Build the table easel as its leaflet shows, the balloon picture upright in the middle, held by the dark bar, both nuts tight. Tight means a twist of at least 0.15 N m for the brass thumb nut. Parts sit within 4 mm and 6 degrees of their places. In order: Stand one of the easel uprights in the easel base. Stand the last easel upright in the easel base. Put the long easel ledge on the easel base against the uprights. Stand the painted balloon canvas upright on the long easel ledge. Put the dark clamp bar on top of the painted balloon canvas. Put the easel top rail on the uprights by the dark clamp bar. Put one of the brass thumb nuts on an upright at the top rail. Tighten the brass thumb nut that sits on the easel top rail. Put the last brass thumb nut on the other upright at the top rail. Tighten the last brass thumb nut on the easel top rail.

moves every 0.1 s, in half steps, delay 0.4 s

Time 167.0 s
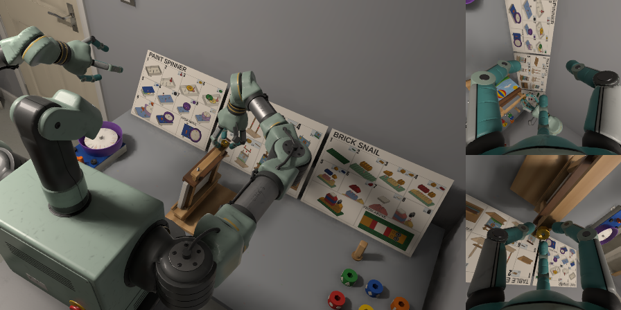C545 R511708476483598511404481521034t500475647i522512646m478513647e545655403 L420658499550558564481434573082t500549647i542476647m458476647e327642438

R502496496525362484500
R502498496525362484500
R502498496523362484500
R500498496523360484500e492494503
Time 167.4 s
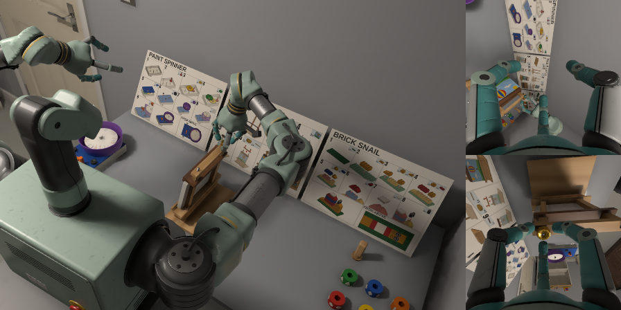C545 R511708477483598511413490452034t500475647i522512646m478513647e545653403 L420658499550558564481434573082t500549647i542476647m458476647e327642438

R500496496525360484500
R500498496525360484500
R502498496525362484500
R502496496525362484500
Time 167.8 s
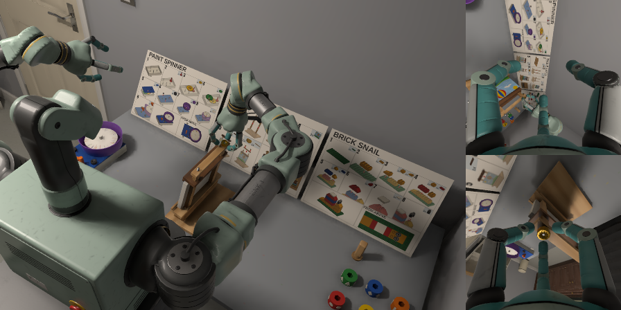C545 R511708476483598511483508402034t500475647i522512646m478513647e545649403 L420658499550558564481434573082t500549647i542476647m458476647e327642438

R500496496519386489500
R500496496514428493500
R500498496506468498500
hold
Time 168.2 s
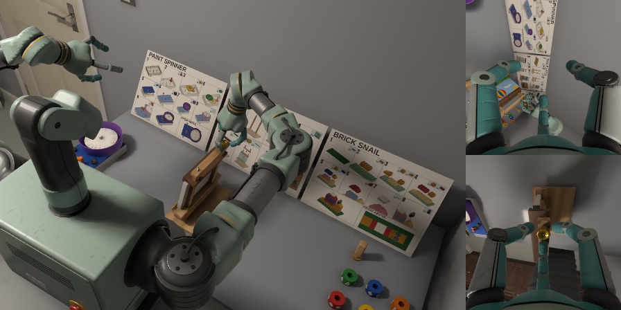C545 R511708476483598511560519422034t500475647i522512646m478513647e545647403 L420658499550558564481435573082t500549647i542476647m458476647e327642438

R502498496
hold
Rt500504500i497499500m504498500
Rt500512500i490495500m511494500
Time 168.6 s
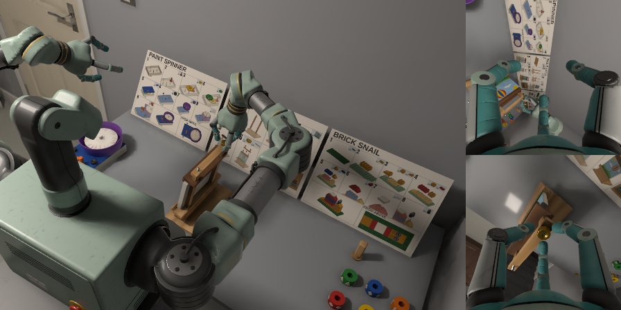C545 R511708477483598511587520455034t500475647i522512646m478513647e545647403 L420658499550558564481434573082t500549647i542476647m458476647e327642438

Rt500512500m511494500
Rt500508500i490494500m507496500
R502498496t500504497i495497497m506496496
Rt500510493i487492491m515491489
R502500496498506500500t500514491i483490487m520488486
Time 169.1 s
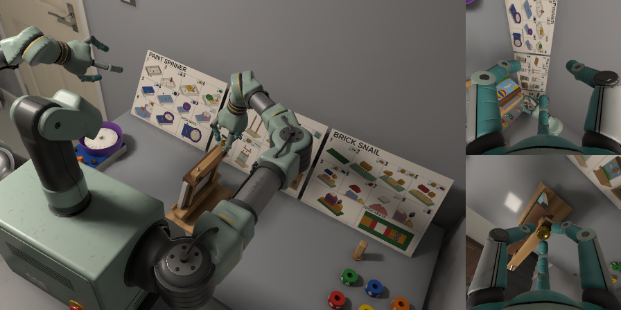C545 R511708476483598511587520455022t500482647i517510647m483510647e545647403 L420658499550558564481434573082t500549647i542476647m458476647e327642438

R500498496492540505500t500512494i487493492m515491491
R500496496487580509500
R500496494481612511500t500511495
R502496494479624513500i486494493
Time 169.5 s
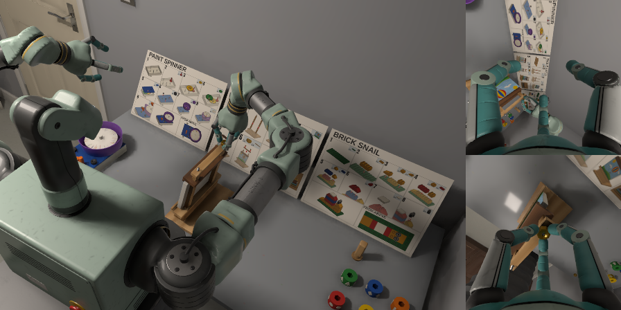C545 R511709476483598511587520455018t500483646i515508646m485509647e545647403 L420658499550558564481434573082t500549647i542476647m458476647e327642438

R502496496477626514500t500511494i485494492m515490491
R502496496479626513500t500513493i482493490m517489489
R502496496477626514500t500515493i480492489m519487488e492518507
R500496496479628513500t500515492i479491488m520487487
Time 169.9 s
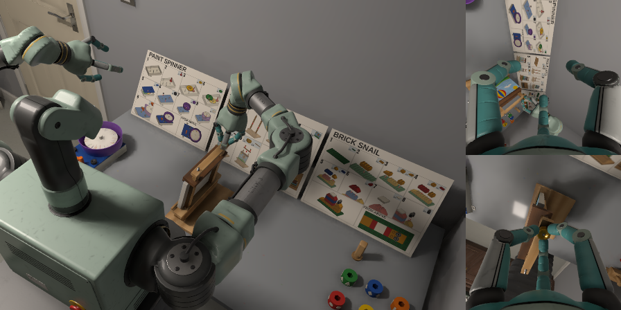C545 R511709476483598511558519421018t500484646i516508646m486509646e545648403 L420658499550558564481435573082t500549647i542476647m458476647e327642438

R502496496479628513500
R502496496479624513500
R502496494481612511500
R500496494483598511500
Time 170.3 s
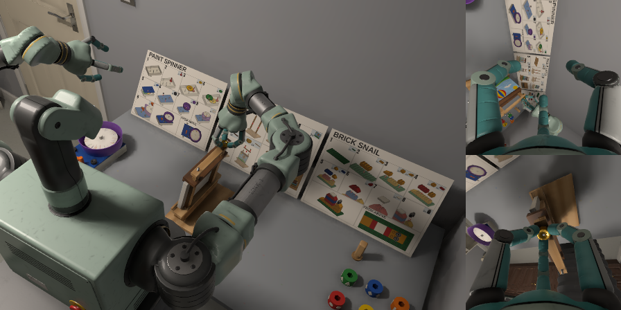C545 R511709476483598511489509401017t500484646i516508646m485508646e545650403 L420658499550558564481435573082t500549647i542476647m458476647e327642438

R500496496485588509500t500512494i482493490m517489489
R500496496487582509500t500510496i485495493m514491492
R502496496487580509500
R502496496487580509500t500510495
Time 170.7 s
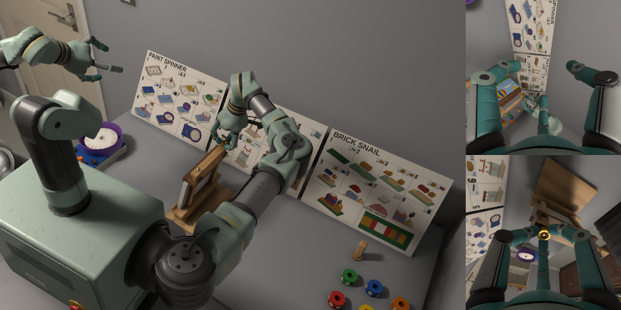C545 R511709476483598511428495431017t500484645i515508646m485508646e545652403 L420658499550558564481434573082t500549647i542476647m458476647e327642438

R502496496485582509500i485495492
R500496496485582509500
R500496496487582509500
R500496496487580509500
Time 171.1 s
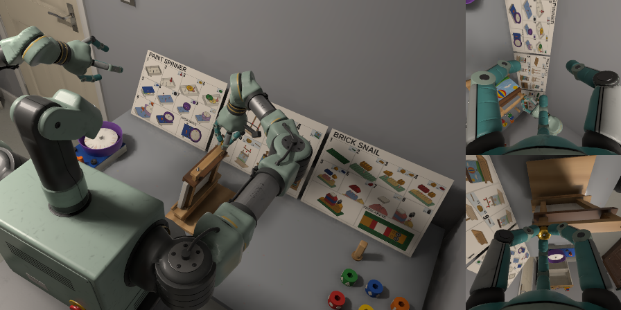C545 R511709476483598511405487473018t500484646i516508646m485508646e545654403 L420658499550558564481434573082t500549647i542476647m458476647e327642438

R502496496487580509500
R502496494487576509500i482495491m513489491
R502496496490556507500t500512494i480495490m515487490
R500496496t500514493i477495488m517485488
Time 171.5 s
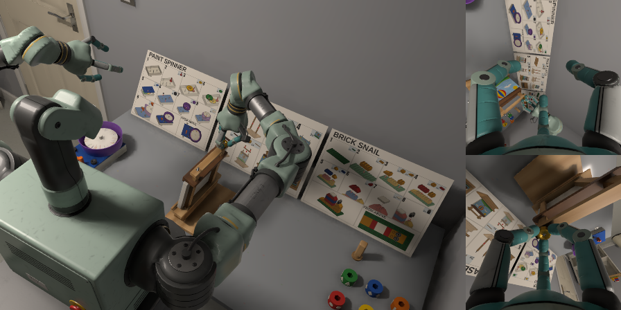C545 R511709476483598511404481520018t500484646i516508646m486509646e545655403 L420658499550558564481435573082t500549647i542476647m458476647e327642438

Rt500515492i476494487
Ri476495487m517484488
Ri475495487
hold
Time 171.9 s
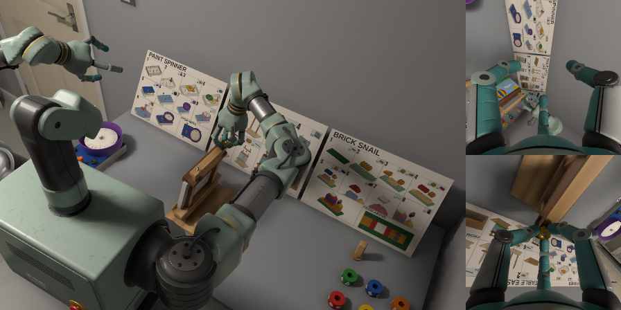C545 R511709476483598511420480557017t500484646i517507646m487510646e545657403 L420658499550558564481435573082t500549647i542476647m458476647e327642438

R502496496498510500500e492512503
R502496496496528502500
R500496496494534504500
R500496496496526502500t500514493i475496487
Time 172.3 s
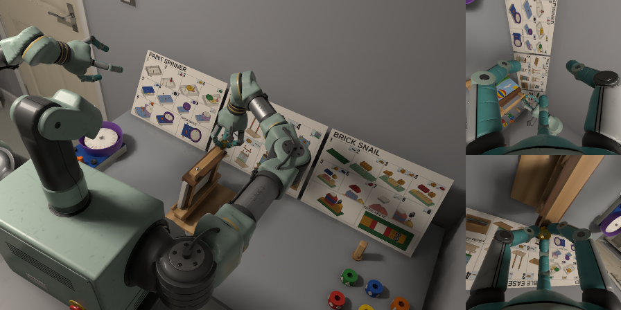C545 R511709476483598511421480558017t500485645i517507646m486509646e545657403 L420658499550558564481434573082t500549647i542476647m458476647e327642438

hold
hold
Ri474497487
hold
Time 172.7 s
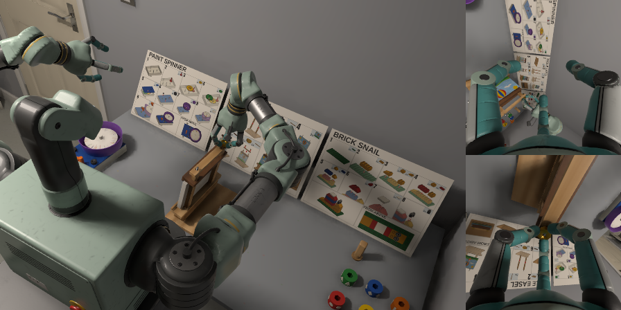C545 R511709476483598511430480568017t500485645i517507646m486509646e544659403 L420658499550558564481435573082t500549647i542476647m458476647e327643438

hold
R500498496
R500502496
Rt501513493i474498486m517484488
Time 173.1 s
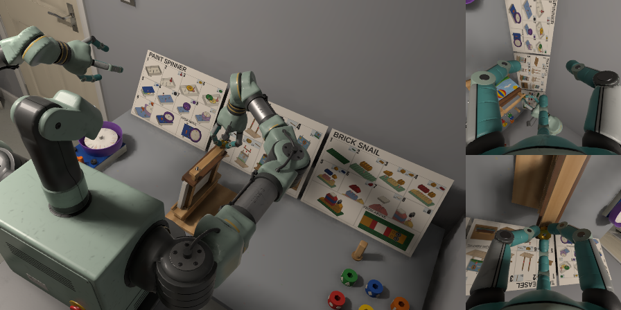C545 R511709476483598511432481570017t500485645i517507646m486509646e544659403 L420658499550558564481434573082t500549647i542476647m458476647e327643438

hold
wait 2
Rt500507497i488496495m510492495
Rt500499500i500499500m501500500
Rt500498500i501501500m499501500
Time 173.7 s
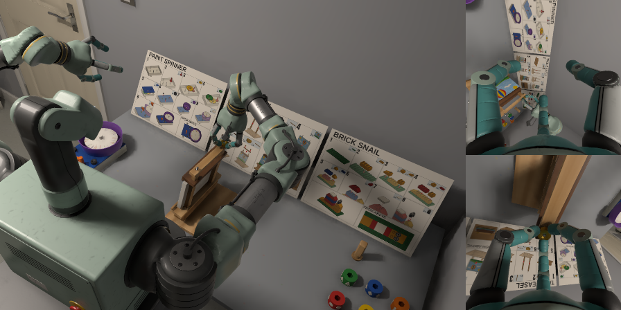C545 R511709476483598511431480570017t500485645i516508645m485508646e544659403 L420658499550558564481434573082t500549647i542476647m458476647e327643438

Rt500497500i502502500m498502500
Rt500497500i502503500m497502500
Rt500494500i504504500m495503500
Rm494504501
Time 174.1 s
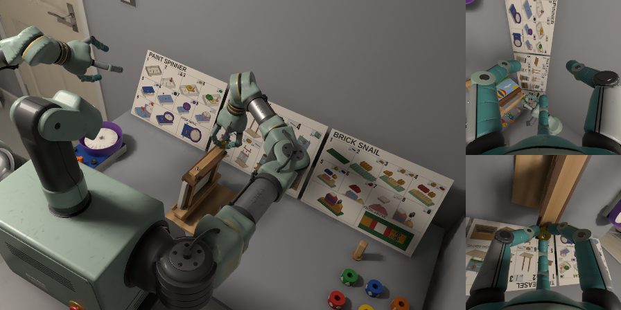C545 R511709476483598511432480570019t500484646i518507646m485509646e544659403 L420658499550558564481434573082t500549647i542476647m458476647e327643438

Rt500496501i503503501m493504501
Rt500498501m494504501
Rt500498501i502502501m494503501
R502498498i502503501
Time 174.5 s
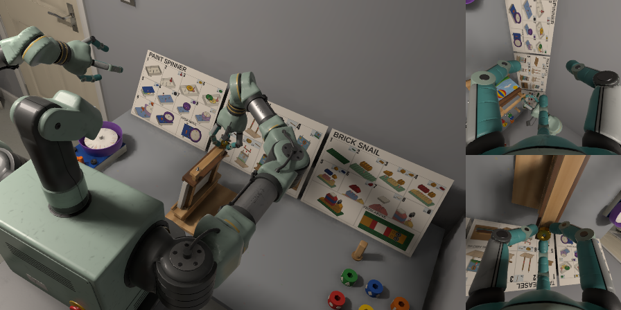C545 R511709476483598511432481571027t500479646i520510646m482510646e544659403 L420658499550558564481435573082t500549647i542476647m458476647e327643438

R502494498i503503501m497502501
hold
Ri502502501m501499500
Ri499499500m503498500
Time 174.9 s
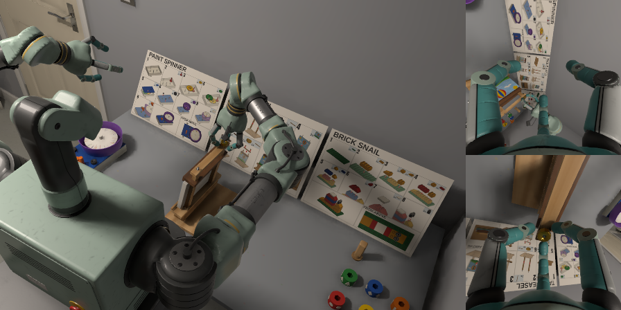C545 R511709476483598511432481571034t500476647i521512646m477513646e544659403 L420658499550558564481434573082t500549647i542476647m458476647e327643438

Ri498498500
hold
hold
R504478494t500498500i501501500m499501500
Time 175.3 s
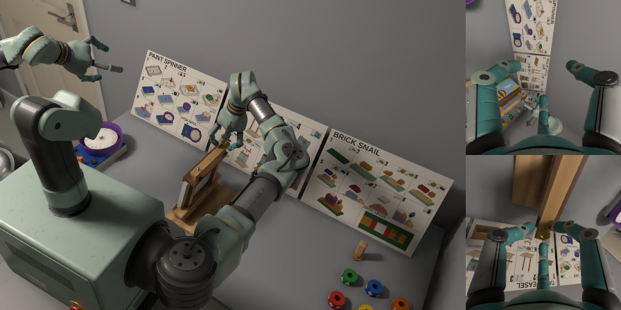C545 R511709477483598511432481571038t500475647i524514647m475514647e544659403 L420658499550558564481435573082t500549647i542476647m458476647e327643438

R509462489500498500500
R521446483502488498500
R532448476504476498500
R546468467506458494500
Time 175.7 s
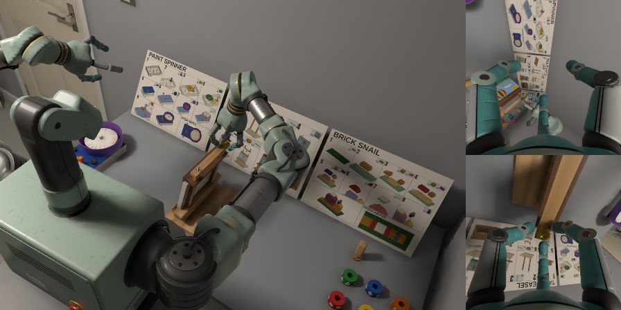C545 R511709476483598511432481571034t500475647i522513647m478513647e544658403 L420658499550558564481434573082t500549647i542476647m458476647e327643438

R554492464508446493500
R558510462507438491500
R558518462507436491500
R556518462507436489500
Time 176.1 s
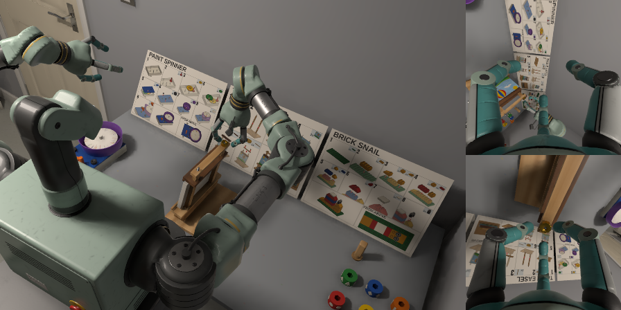C545 R515701474483598511426481565038t500473647i523514647m477514647e548653401 L420658499550558564481435573082t500549647i542476647m458476647e327643438

R555520458507436489500
R553520456507434491500
R551522451507434491500
R549522447507434491500
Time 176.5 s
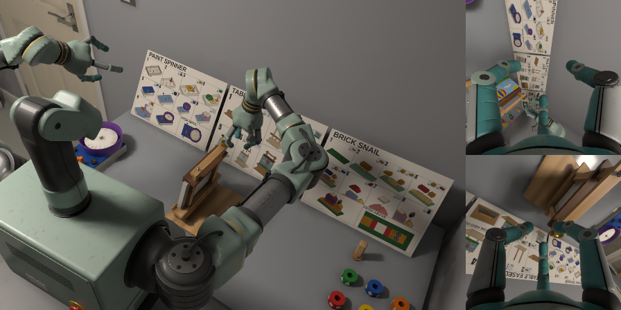C545 R523702469485598510410482539038t500473647i523514647m477514647e553652396 L420658499550558564481434573082t500549647i542476647m458476647e327643438

R546526441507436491500
R544528437505436492500
R542532431505434492500
R537532427503434492500
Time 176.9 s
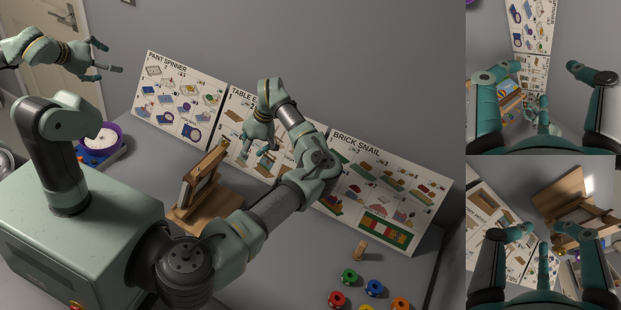C545 R533707462487599508401487497038t500473647i523514647m477514647e562652388 L420658499550558564481435573082t500549647i542476647m458476647e327643438

R537534423506434494500
R535534422504434494500
R535536420504434494500
R533536420504434494500
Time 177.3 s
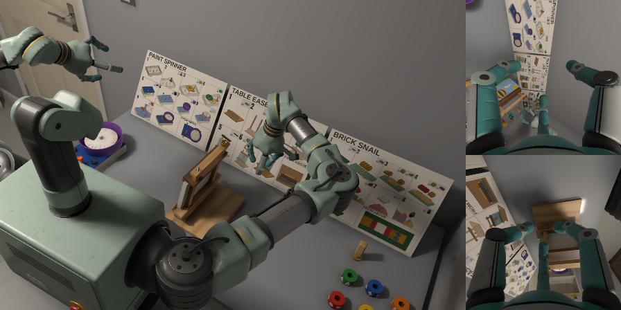C545 R540712452489599507409493460038t500473647i523514647m477514647e569653378 L420658499550558564481434573082t500549647i542476647m458476647e327643438

R533536420504436494500
R535536420504436494500
R535536420504436494500
R535536420504434494500
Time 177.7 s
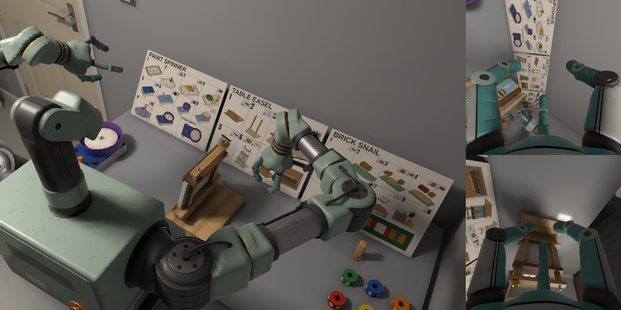C545 R546718439491599506430497429038t500473647i523514647m477514647e575655367 L420658499550558564481434573082t500549647i542476647m458476647e327643438

R533536420504434494500
R531536418502434494500
R528538414502434494500
R526540408502434494500
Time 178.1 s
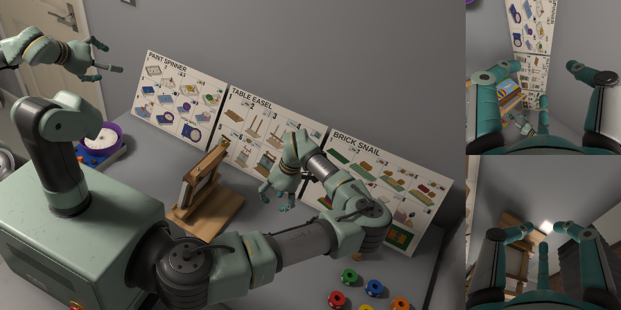C545 R552724426492600505461501408038t500473647i523514647m477514647e579656355 L420658499550558564481434573082t500549647i542476647m458476647e327643438

R524542404502434496500
R521546398502434496500
R519548395500434496500
R517550389500434494500
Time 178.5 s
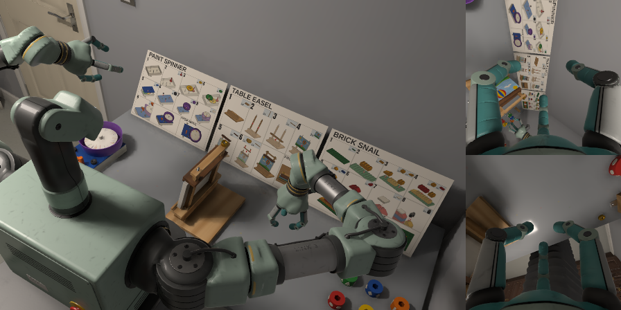C545 R557731412494600503499503400038t500473647i523514647m477514647e582656343 L420658499550558564481434573082t500549647i542476647m458476647e327643438

R514550385500434496500
R512552381500434496500
R510552379500434496500
R508552377500434496500
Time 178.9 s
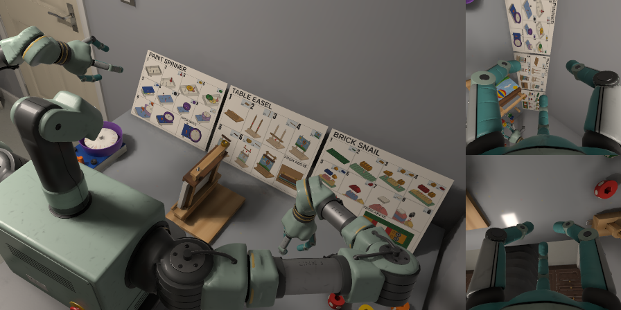C545 R561739396496600502536504407038t500473647i523514647m477514647e583658329 L420658499550558564481434573082t500549647i542476647m458476647e327643438

R508554379500436496500
R507564393500442496500
R506572411498452498500
R504570444498470498500
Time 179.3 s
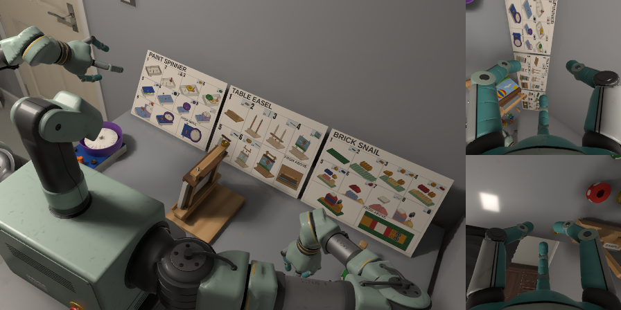C545 R563747379498600501565502424038t500473647i523514647m477514647e583659316 L421658499550558564481434573082t500549647i542476647m458476647e327643438

R502560472
R499538490500496500500
R498518498
hold
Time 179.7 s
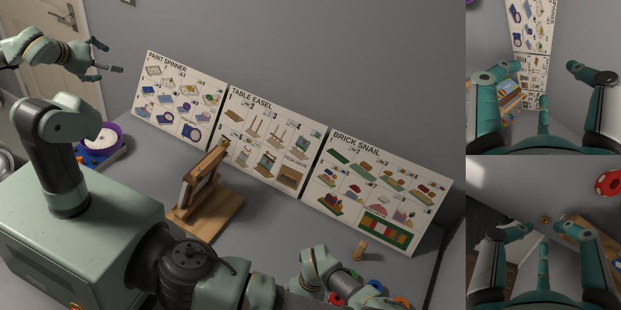C545 R565759359500600500588500453038t500473647i523514647m477514647e580661303 L420658499550558564481434573082t500549647i542476647m458476647e327643438

hold
hold
hold
hold
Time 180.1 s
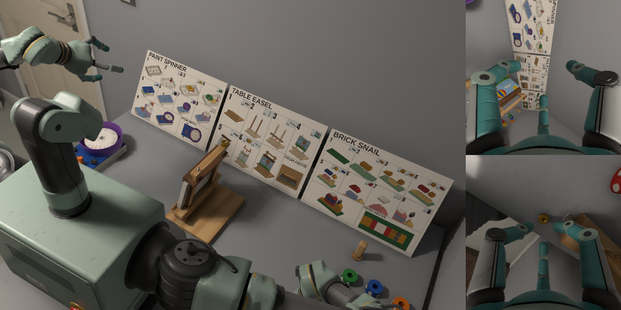C545 R565766357500600500590500456038t500473647i523514647m477514647e580662304 L421658499550558564482435573082t500549647i542476647m458476647e327643438

hold
R500498502
Re503498512
hold
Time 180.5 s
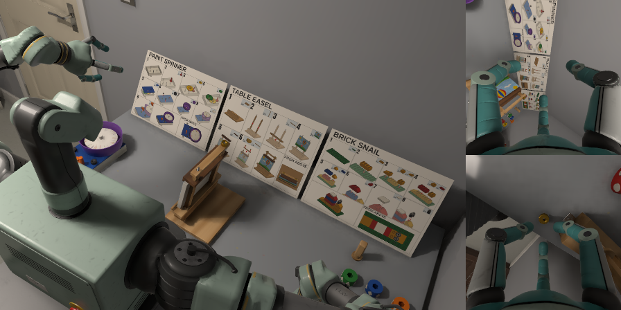C545 R565766357500600500590500456038t500473647i523514647m477514647e580662304 L421658499550558564481434573082t500549647i542476647m458476647e327643438

hold
hold
hold
R498522500t500496500i503502500m497502500
R498546500
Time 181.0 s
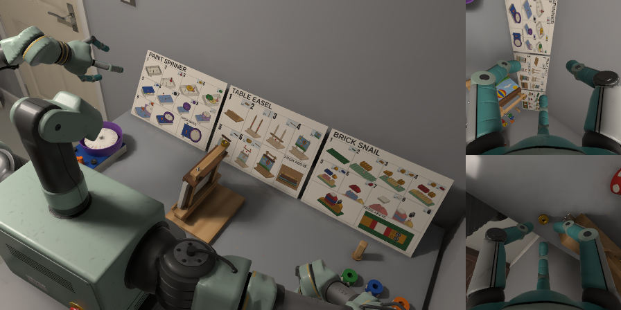C545 R565766357500600500590500456038t500473647i523514647m477514647e580662305 L421658499550558564481434573082t500549647i542476647m458476647e327642438

R498560500
R500554500m498501500
R500544500i501500500
R498538498
R498526498502500498500
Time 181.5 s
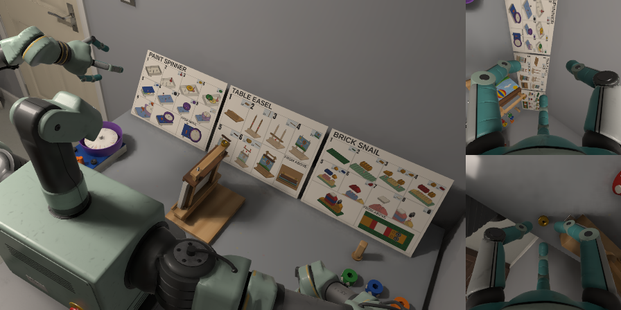C545 R565769358500600500590500456043t500470647i525515647m475515647e580663307 L420658499550558564481434573082t500549647i542476647m458476647e327642438

R498512498
hold
hold
hold
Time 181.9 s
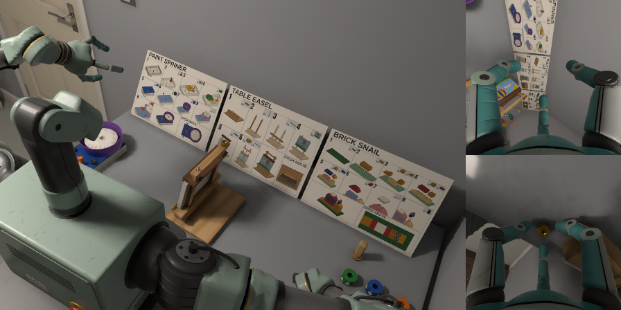C545 R565778358500600500590500456046t500469647i527515647m473516647e581668313 L421658499550558564482434573082t500549647i542476647m458476647e327643438

Rt500509500i492496500m507495500
Rt500512500i489494500m510494500
Rt500513500i489494500m511494500
Rt500513500i489493500m511494500
Rt500506500i495497500m510494500
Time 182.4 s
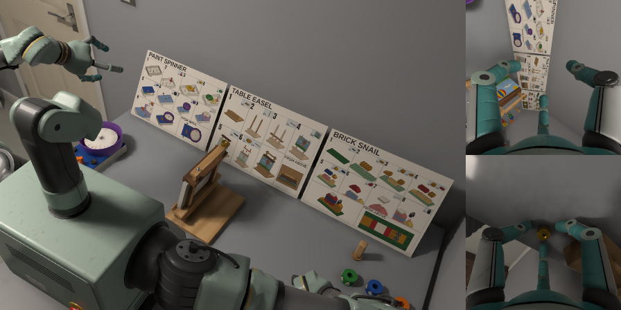C545 R565779358500600500590500456045t500469647i527515647m473516647e581669313 L420658499550558564481434573082t500549647i542476647m458476647e327643438

Rt500502499i498499499m501499499
Rt500506496i492495495m507496495
Rt500511494i485491491m512493492
Rt500514492i482489489m517490490
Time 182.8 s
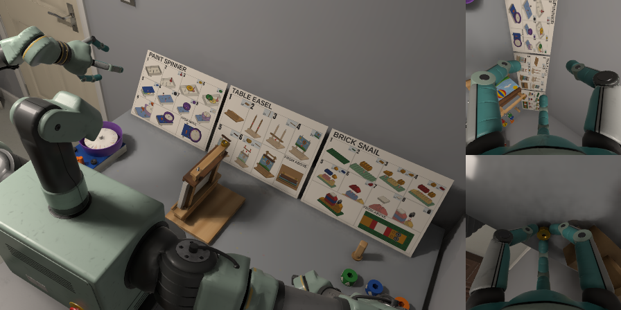C545 R565779358500600501590500456020t500483648i516510648m484510647e581668312 L420658499550558564481434573082t500549647i542476647m458476647e327642438

Rt500514493m516491491
Rt500513494i483490491
hold
R500490498
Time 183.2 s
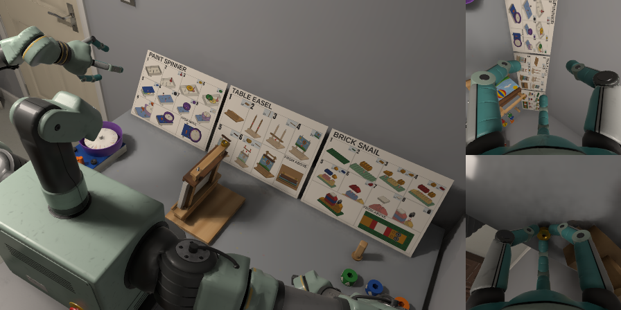C545 R565779358500600500590500456018t500484647i515509647m485509646e581669313 L421658499550558564481434573082t500549647i542476647m458476647e327643438

R500472498
R498452502500498500500
R497434510500496500500
R490424533500490502500
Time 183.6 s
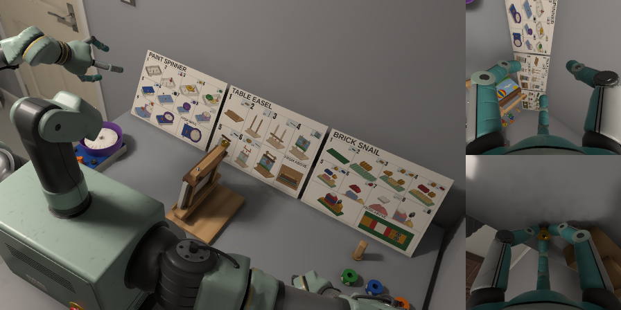C545 R565779358500600500590500456018t500485646i515509646m485509646e581669313 L421658499550558564481434573082t500549647i542476647m458476647e327643438

R484416563502482502500e508474524
R476414592502472504500e514472553
R473414610502468504500
R470416618502464504500
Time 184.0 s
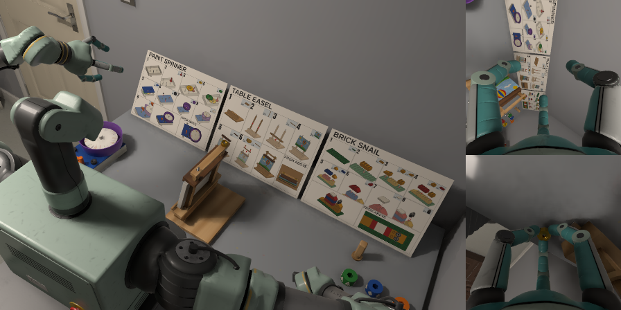C545 R565772359500600500591500458017t500485646i515509647m485509646e581665309 L421658499550558564481434573082t500549647i542476647m458476647e327643438

R468418618502464504500
R462418617504462504500t500512494i483489490m517492491
R457418613504460504500
R451418609506458504500
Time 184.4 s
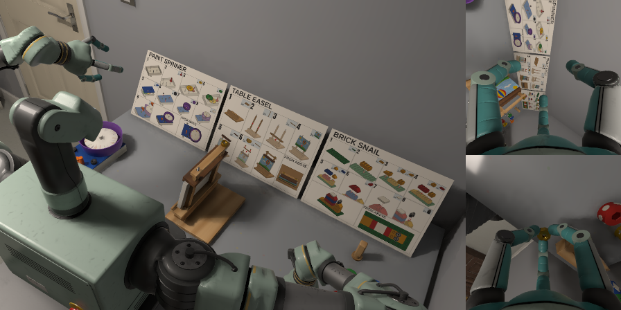C545 R561758374498600502596502472017t500485646i515509647m485509646e583660319 L421658499550558564481434573082t500549647i542476647m458476647e327642438

R445418608506458504500
R439418604506456504500
R433418603506454504500
R428418599508452503500
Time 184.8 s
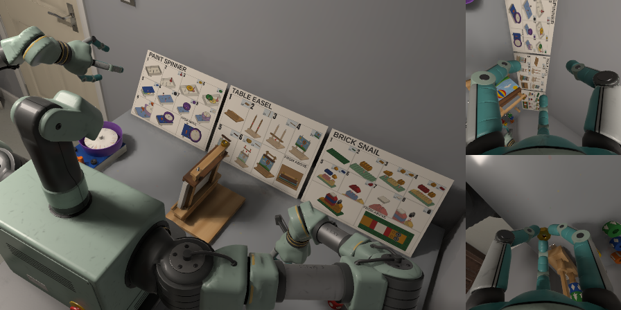C545 R555745393496600503600504494017t500485646i515509647m485509646e583655335 L421658499550558564481434573082t500549647i542476647m458476647e327642438

R424418595508452503500
R422418593508452503500
R420420591508452503500
R418420588510450503500e452450593
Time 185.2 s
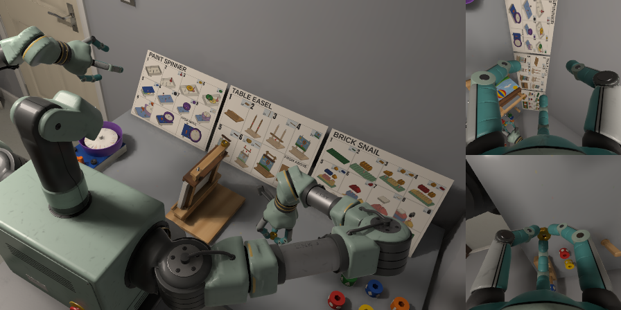C545 R545732411493600505598506520017t500485646i515509647m485509646e580649352 L420658499550558564481434573082t500549647i542476647m458476647e327642438

R411422584512450503500e448452590
R401424573512448501500e444454586
R390428559512446501500i482491490m518493491
R381432546512444501500
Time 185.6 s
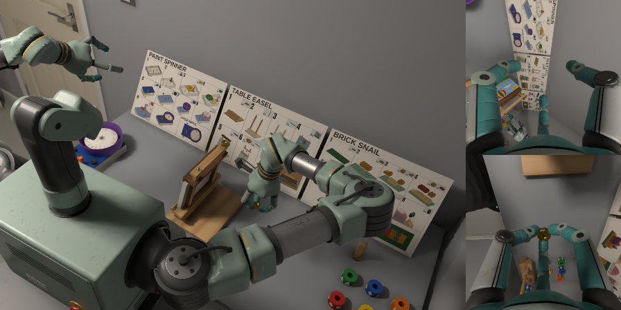C545 R532718427489599507588506546017t500485646i515508647m485509646e574642368 L420658499550558564481434573082t500549647i542476647m458476647e327642438

R376438536514444501500
R382452528512450501500
R395478521512458501500
R425506515508472501500
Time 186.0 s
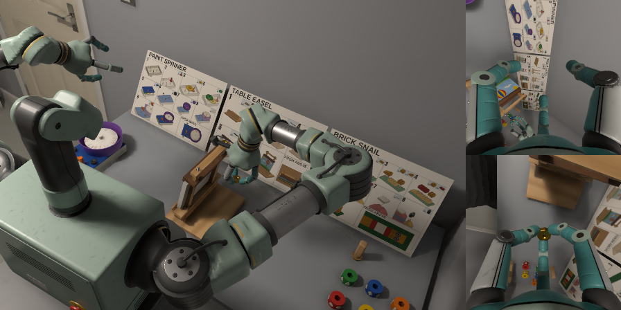C545 R515706440486599509570503571017t500485646i515509647m485509646e564634381 L420658499550558564481435573082t500549647i542476647m458476647e327643438

R456524509
R482526503502494502500
hold
hold
